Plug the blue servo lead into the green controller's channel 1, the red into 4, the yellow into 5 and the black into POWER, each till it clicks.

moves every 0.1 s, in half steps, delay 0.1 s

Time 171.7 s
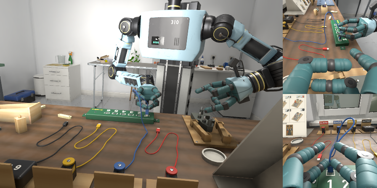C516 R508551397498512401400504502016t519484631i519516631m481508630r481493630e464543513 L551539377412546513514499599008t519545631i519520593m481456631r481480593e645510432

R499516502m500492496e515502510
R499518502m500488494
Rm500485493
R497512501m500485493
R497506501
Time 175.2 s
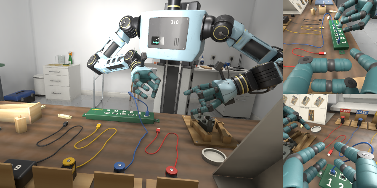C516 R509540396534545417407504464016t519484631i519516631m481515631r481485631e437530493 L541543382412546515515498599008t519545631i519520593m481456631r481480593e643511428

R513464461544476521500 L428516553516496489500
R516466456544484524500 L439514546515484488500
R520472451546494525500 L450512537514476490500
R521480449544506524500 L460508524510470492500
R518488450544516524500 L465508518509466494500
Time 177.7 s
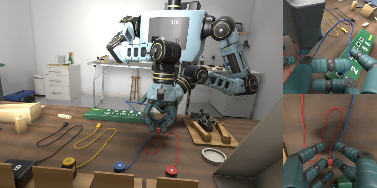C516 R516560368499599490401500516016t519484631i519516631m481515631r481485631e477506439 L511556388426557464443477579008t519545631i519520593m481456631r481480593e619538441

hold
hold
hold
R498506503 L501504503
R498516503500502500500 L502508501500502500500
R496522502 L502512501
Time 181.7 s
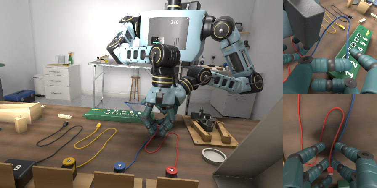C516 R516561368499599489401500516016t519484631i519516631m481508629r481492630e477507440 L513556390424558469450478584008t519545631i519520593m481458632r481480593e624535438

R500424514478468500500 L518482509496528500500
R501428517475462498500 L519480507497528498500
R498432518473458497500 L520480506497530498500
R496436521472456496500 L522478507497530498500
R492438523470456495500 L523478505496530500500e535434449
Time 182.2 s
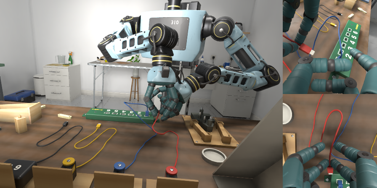C516 R516547370502597476400501496016t519484631i519516631m481508629r481492630e466506441 L517553391420558482466481592008t519545631i519520593m481456631r481480593e632526429

R486442529468458494500 L524478504496528500500e533432452
R482444531468460491500 L525478502496528500500
R476448534467462488500 L528478501494528498500
R469450537466464486500 L530476498494528498500
R461454539463468483500 L536472492491526499500
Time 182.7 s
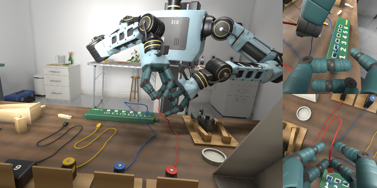C516 R514535374515589458405501468016t519484631i519516631m481508629r481492630e452509448 L522549392419558496485484598008t519545631i519520593m481455631r481480593e638513420

R453460543461472482500 L543470485489524498500
R446468546459480478500 L545472474487514499500
R438478548457488477500e418528623 L542474465487504499500
R435490549456498476500e427528636 L533480457487492499500
R434500548455508478500 L523484453489482498500
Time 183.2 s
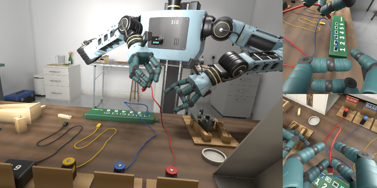C516 R505527382534573440412502452016t519484631i519516631m481508629r481492630e435514465 L530544388419559503497492600008t519545631i519520593m481455631r481480593e644499416

R439510546456516479500 L516488453491478496500
R444518542459524483500 L511490453492476497500
R452528541462530485500 L507492457492478497500
R457534537463534488500 L504494460494480498500
R466540535463536491500 L503494473
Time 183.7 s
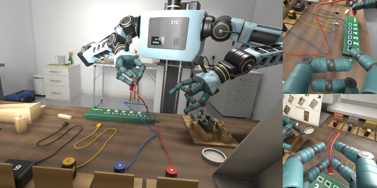C516 R494529389534548419408500461016t519484631i519516631m481508629r481492630e428520491 L533541379421560489484498599008t519545631i519520593m481455631r481480593e645491415

R471544534464538493500
R475550531466540494500 L500498496
R482554529464542496500
R485560526468542498500
R489564524471538500500e662560592
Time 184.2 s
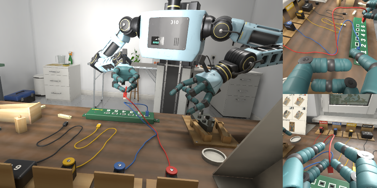C516 R487536395515526405401499484016t519484631i519516631m481508629r481492630e440532512 L533541375422560483479499598008t519545631i519520593m481455631r481480593e645493415

R494566520482528503500
R496560514
R499546509
R500526504
hold
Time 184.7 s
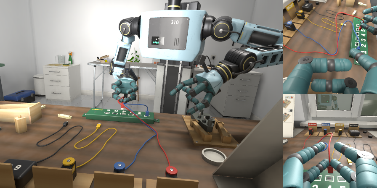C516 R486547398498513401400498501016t519484631i519516631m481508629r481492630e463540525 L533541375422560483479500598008t519545631i519520593m481455631r481480593e645493415

hold
hold
hold
R499502502502504494500
R500504500504506491500
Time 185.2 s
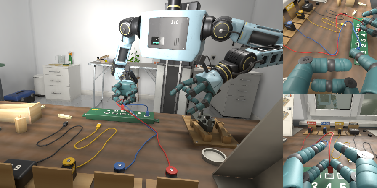C516 R486548398498513401400498502016t519484631i519516631m481508629r481492630e465540526 L533541375422560483479500598008t519545631i519520593m481455631r481480593e645493415

R500506500505510489500
R500506500505510489500
R500506500
R499506502502504494500
R499506502
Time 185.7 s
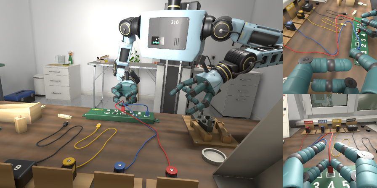C516 R486549397493516402400504507016t519484631i519516631m481508629r481492630e468541525 L533541375422560483479500598008t519545631i519520593m481455631r481480593e645493415

R499506502
R499508502
R499510502m500495498
R499512502m500493498
R501514503
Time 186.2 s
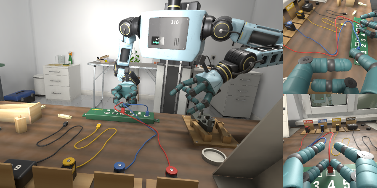C516 R485551397493516402400505508016t519484631i519516631m481508629r481492630e469541525 L533541375422560483479500598008t519545631i519520593m481455631r481480593e645493415

R501516503r500507497
R501518503m500494498
R499516502
hold
R499506502r500508497
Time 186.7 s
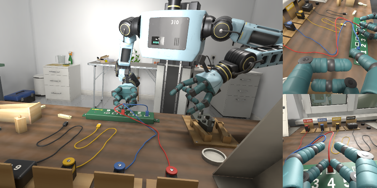C516 R486553397493516402400505508016t519484631i519516631m481507630r481491630e471541526 L533541375422560483479500598008t519545631i519520593m481455631r481480593e645493415

R499502502
hold
hold
hold
Rm500508500r500493500
Rm500507499r500494499
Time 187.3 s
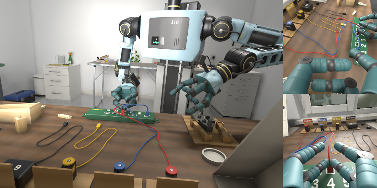C516 R485552397493516402400505508016t519484631i519516631m481507630r481491630e471541526 L533541375422560483479500598008t519545631i519520593m481455631r481480593e645493415

Rr500494499
Rm500506498r500493498
Rm500504501r500495501
Rm500502502r500497502
Rm500500502r500500502
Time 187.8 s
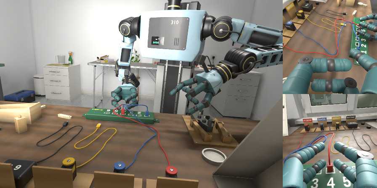C516 R485553397493517402400505508016t519484631i519516631m481516629r481483629e471541526 L533541375422560483479500598008t519545631i519520593m481455631r481480593e645493415

hold
Rm500499501
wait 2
R501482513e484494506
R500466522502498501500
R497456519509488501500
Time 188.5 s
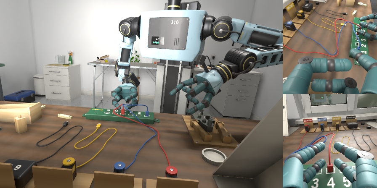C516 R486552398493517402400505508016t519484631i519516631m481516631r481483631e471541526 L533541375422560483479500598008t519545631i519520593m481455631r481480593e645493415

R495456511519476500500
R493460500529468502500
R492462495536462504500
R489462491538462508500
R489462488540462509500
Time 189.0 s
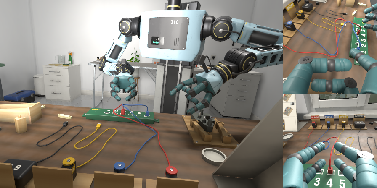C516 R485544399509531405400504492016t519484631i519516631m481516631r481483631e448535520 L533541375422560483479500598008t519545631i519520593m481455631r481480593e645493415

R488460482538462510500
R486458477540464512500
R483458470542468513500
R482458465545472515500 L496498502
R479462458546478518500 L471496505
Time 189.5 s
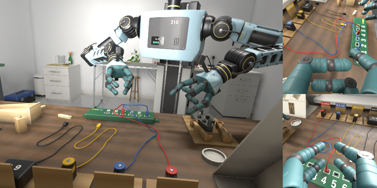C516 R483538395525555421404502471016t519484631i519516631m481516631r481483631e427520503 L533541375422560483479500598008t519545631i519520593m481455631r481480593e645493415

R477464454547482519500 L437490509
R476472449547490519500 L399482516
R474482448549500520500 L372474522
R473494447547508519500 L359466531502498501500
R473504447547516519500 L356460538503496502500
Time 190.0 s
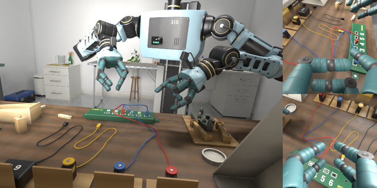C516 R478533385523580445407501464016t519484631i519516631m481516631r481483631e426512480 L518539377422560483479499598008t519545631i519520593m481455631r481480593e635512414

R470516450544522516500 L360456548505494503500
R471526453542528515500 L363458557507492504500
R473538457540532512500 L367472566511488505500
R476548460538534510500 L372492572515486507500
R477558466538536508500 L380526568516484508500
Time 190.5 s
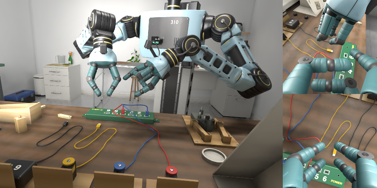C516 R472538376508595469402501479016t519484631i519516631m481516631r481483631e434506461 L491532386422560482474494596008t519545631i519520593m481455631r481480593e606529407

R479568470536536507500e557484441 L388558556516482508500e402542542
R482576476527528506500 L400582538516482508500
R486584481518520505500 L412592519515484507500
R490578489 L428592504513486506500
R495570497 L442582494511488505500
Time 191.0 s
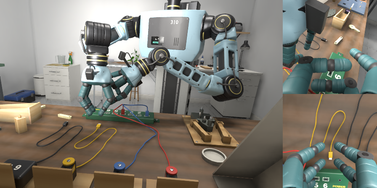C516 R468552371500599489400500498016t519484631i519516631m481516631r481483631e444504450 L470544394421558480464483592008t519545631i519520593m481455631r481480593e586537414

R498546499 L455570488508490503500
R499526502 L468556487505492503500
L482536488
hold
hold
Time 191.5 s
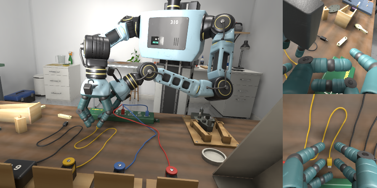C516 R467560370500599490400500499016t519484631i519516631m481516631r481483631e447507450 L462555392421557478460478589008t519545631i519520593m481455631r481480593e579539419

L503504499
hold
hold
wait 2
R502508501 L502504501
R502516501501502498500 L504508500
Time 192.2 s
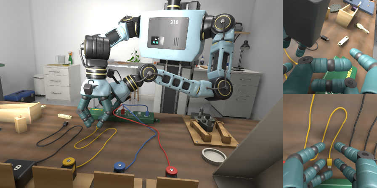C516 R467560370500599490400500499016t519484631i519516631m481516631r481483631e447507450 L462556391421557478459478589008t519545631i519520593m481455631r481480593e579540419

R502522501 L504512500502502501500
R502520501 L504512500
R503518502 L502510501
R502516504 L501508503500500500500
R501512503 L501506503
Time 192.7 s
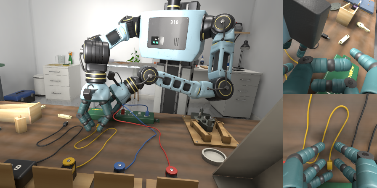C516 R468563370500600490400500500016t519484631i519516631m481516631r481483631e448508450 L463558391421557479460477589008t519545631i519520593m481455631r481480593e580540419

R501508503 L501504503
L500504500
R502502501
Lm500499499
Lm500498499
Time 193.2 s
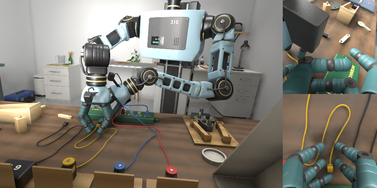C516 R468565370500600490400500500016t519484631i519516631m481516631r481483631e448509450 L463559391421557479460478589008t519545631i519520593m481457631r481480593e580540420

R500500500498500499500m500499499 Lm500497499
Lm500496500
Lm500495501
Rr500508500 Lm500496501
Rm500489497r500503500 Lm500497501
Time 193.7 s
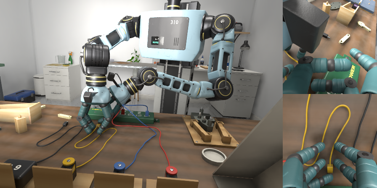C516 R468565370501599490400501500016t519484631i519516631m481515630r481483631e448509450 L463559391421557479460478589008t519545631i519520593m481456631r481480593e580540420

Rm500489498r500512497 Lm500496501
Rm500490498r500513495
Rr500513496 Lm500495501
Rm500493498r500508497 Lm500494500
Rm500489496r500507498
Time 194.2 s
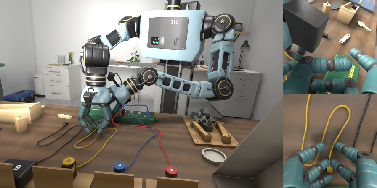C516 R468565370501599489400501500016t519484631i519516631m481507629r481491630e448509450 L463559391421557478460478589008t519545631i519520593m481456632r481480593e580540420

Rm500488495r500506497 Lm500493498
Rm500487494r500506497
Rm500486492 Lm500493497
Rm500486492 L502502501
Rm500486492
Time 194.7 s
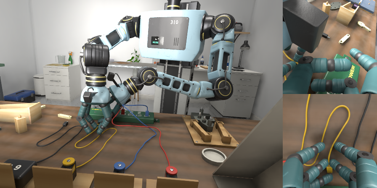C516 R467565370501599489400501500016t519484631i519516631m481506629r481490630e448509450 L462559391421557479460478589008t519545631i519520593m481455630r481480593e580540420

Rm500486492 Lm500494500
Lm500496501
Lm500500502
L503498502m500503503
R501500503 L509486508m500504503
R501496503 L518466516e513498494
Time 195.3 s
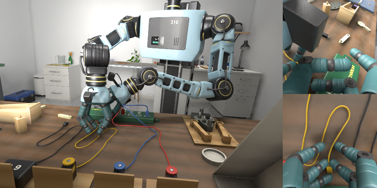C516 R468565370501599489400501500016t519484631i519516631m481505629r481490630e448509450 L463559391421557479460478589008t519545631i519520593m481456632r481480593e580540420

R501482503 L533438526499500502500m500501501e525500495
R502462504499498502500m500486492r500511496 L548416533496500502500m500499499e535500494
R507442507490492501500r500509497 L564400537491500503500m500498498e545500496
R512428510481482500500r500508497 L577392535487502506500m500498498e556496494
R517424518473474497500r500507498 L591392532484510506500
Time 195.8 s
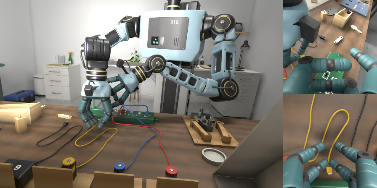C516 R468559371500599487400500498016t519484631i519516631m481505629r481490630e446508451 L471546396420556477460479589008t519545631i519520593m481457632r481480593e585540419

R519424522467468496500 L603400528483518508500
R521430526464466493500 L611418519484530506500
R521434530462464492500e444504561 L614438511482540505500
R522438533460466488500e445506567 L609460504483546504500
R521442537459468486500 L604480498485550505500
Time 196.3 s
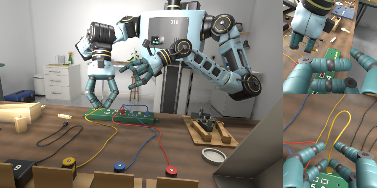C516 R472545374508594466403500477016t519484631i519516631m481505629r481490630e436509460 L491529400415550484475488596008t519545631i519520593m481456631r481480593e604535415

R521448542456474484500 L595496492488552504500
R516456546455480481500 L590508486490552505500
R515466547454486480500 L585516479491552506500
R511474550452494479500 L581524474491550506500
R509484549452504479500 L579532470492546505500
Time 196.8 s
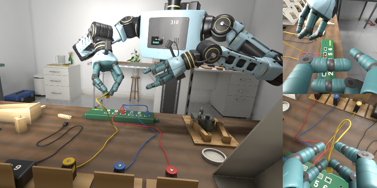C516 R476536382525578442407501462016t519484631i519516631m481505629r481490630e427511476 L509530399413548511510496599008t519545631i519520593m481456631r481480593e629515410

R507494548452512479500 L578538472494538506500
R507504545455520481500 L573542476497528505500
R506512542457524482500 L565544480
R507520540458530485500 L546534484
R506526539458532487500
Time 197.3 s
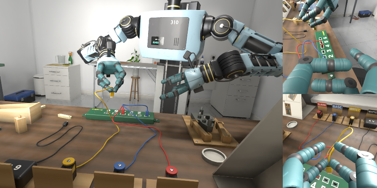C516 R477535389526556421405503470016t519484631i519516631m481505629r481490631e424516497 L522536395415546527530499595008t519545631i519520593m481456631r481480593e637507413

R507532538459536490500
R506536535460538491500
R506542532461540494500
R505548529464540496500
R504552524474532500500m500486492e643560573
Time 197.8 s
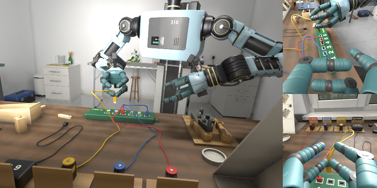C516 R478541395508528404400505493016t519484631i519516631m481505629r481489631e439530515 L525539394415546528531499595008t519545631i519520593m481456631r481480593e639506414

R501552517484522499500
R500540512
hold
hold
R501504503
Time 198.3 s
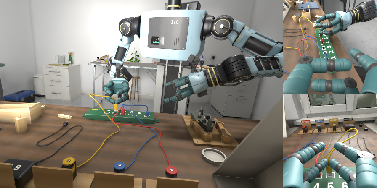C516 R478548398496519402400505505016t519484631i519516631m481505629r481489631e458538525 L525539393415546528531499595008t519545631i519520593m481456631r481480593e639506414

hold
hold
hold
R499502502497494501500
R496502502494486501500
R496504502493480500500
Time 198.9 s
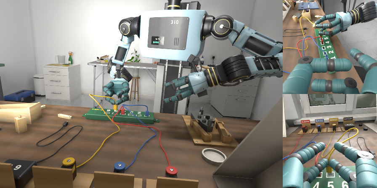C516 R478548398496519402400505505016t519484631i519516631m481505629r481489631e459538525 L525539393415546528531499595008t519545631i519520593m481456631r481480593e639506414

R495504504491480499500
R495506504
R498506503496492500500m500486492
R501508503
R499508502
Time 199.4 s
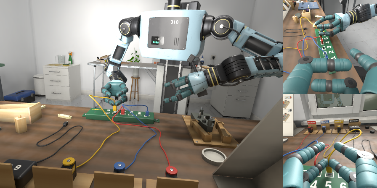C516 R477549398507515401400506494016t519484631i519516631m481505629r481489631e455536526 L525539393415546528531499595008t519545631i519520593m481456631r481480593e639506414

R499508502
R499510502
R501512503r500512495
R501514503r500515493
R501516503
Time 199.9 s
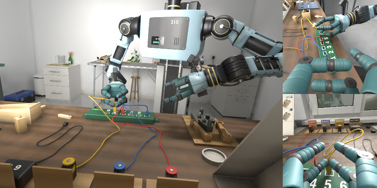C516 R477551398508514401400505493016t519484631i519516631m481505629r481489631e456537526 L525539394415546528531499595008t519545631i519520593m481456631r481480593e639506414

R500518500
R498516499
hold
R499506502
R499502502
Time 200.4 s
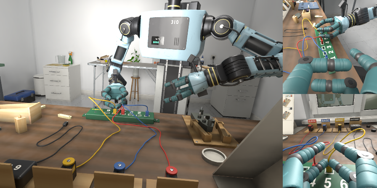C516 R477553398508514401400505493016t519484631i519516631m481505629r481490630e457537526 L525539394415546528531499595008t519545631i519520593m481456631r481480593e639506414

hold
hold
hold
Rm500510501r500492499
Rm500509501r500494499
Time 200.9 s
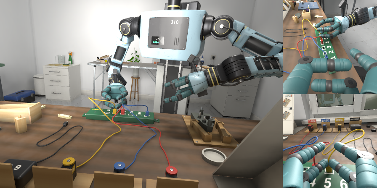C516 R477553398508514401400505493016t519484631i519516631m481505629r481490630e457537527 L525539394415546528531499595008t519545631i519520593m481456631r481480593e639506414

Rm500508500r500494498
Rm500510501r500493499
R501498503m500503501r500492500
Rm500500501r500497501
Rr500500502
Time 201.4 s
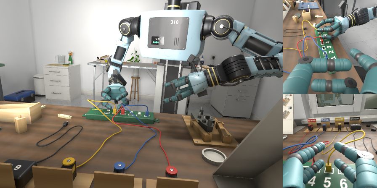C516 R477553398508515401400505493016t519484631i519516631m481516630r481480629e457537527 L525539393415546528531499595008t519545631i519520593m481456631r481480593e639506414

Rm500498501r500503502
hold
hold
hold
R499484513
R496466521502500501500
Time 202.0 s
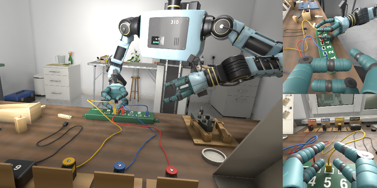C516 R477553398508514401400505493016t519484631i519516631m481514631r481482631e457537527 L525539393415546528531499595008t519545631i519520593m481456631r481480593e639506414

R492452516513498501500
R488448507528494501500e366436457
R484448495539494502500e345420426
R479454489548494503500e358414411
R472454484552494505500
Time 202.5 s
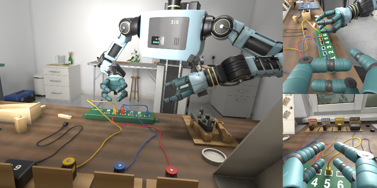C516 R476545399509525404401506492016t519484631i519516631m481514631r481482631e441530523 L525539394415546528531499595008t519545631i519520593m481456631r481480593e639506414

R468456479553494506500
R465456473555494507500
R462458466553494506500
R458462461553496506500
R454464456553496506500
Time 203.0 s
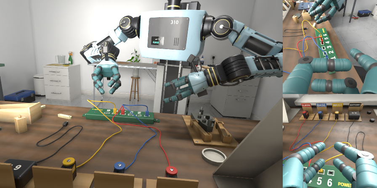C516 R469538395510556418401505491016t519484631i519516631m481514631r481482631e424517505 L525539394415546528531499595008t519545631i519520593m481456631r481480593e639506414

R449472453553498506500
R447478449552500505500
R444488447552504505500
R440498445551506506500
R439510444551508506500
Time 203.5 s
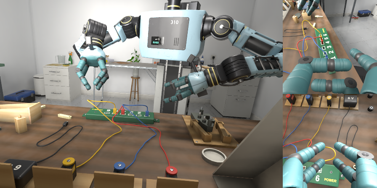C516 R459534385508581443400505492016t519484631i519516631m481514631r481482631e424511484 L525539393415546528531499595008t519545631i519520593m481456631r481480593e639506414

R439522447551508506500
R441538448551510506500
R443550452549510505500
R447568456549512505500
R453580462546512506500
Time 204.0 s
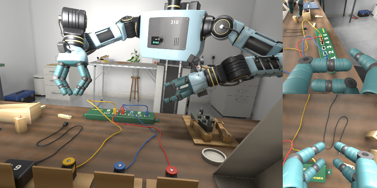C516 R447539375503596474400503498016t519484631i519516631m481514631r481482631e431504463 L525539393415546528531499595008t519545631i519520593m481456631r481480593e639506414

R462588473534508506500
R473588483521506504500
R481580493
R489568498
R493546500
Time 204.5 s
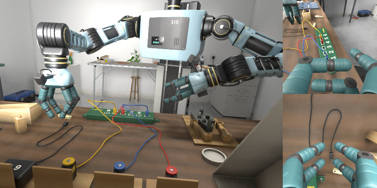C516 R440555370501600497400502504016t519484631i519516631m481514631r481482631e444500448 L525539393415546528531499595008t519545631i519520593m481456631r481480593e639506414

R497526501
hold
R499504502499500502500
hold
hold
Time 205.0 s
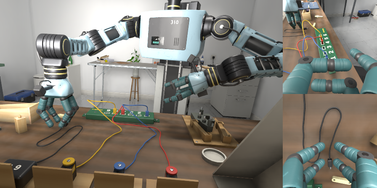C516 R440560369500600497400501504016t519484631i519516631m481514631r481482631e445502448 L525539393415546528531499595008t519545631i519520593m481456631r481480593e639506414

hold
R501506506500496500500
R503514507500492500500
R502520508500490500500
R503522507499492502500
R501518506499494502500
